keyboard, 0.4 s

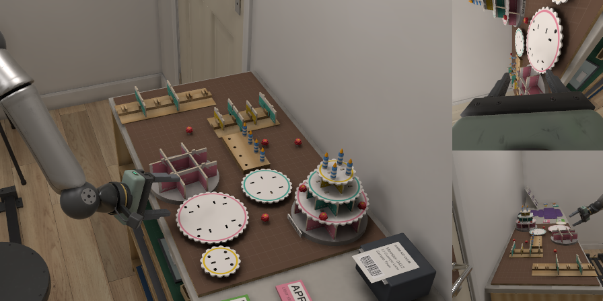R -120 903 983, 73 43 53, -27 90 -35, 76. Base. Camera 1004, 1 62 79, 100 -1 0

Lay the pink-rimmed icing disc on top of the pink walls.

> d9 f28 s34 i9 e9 l3
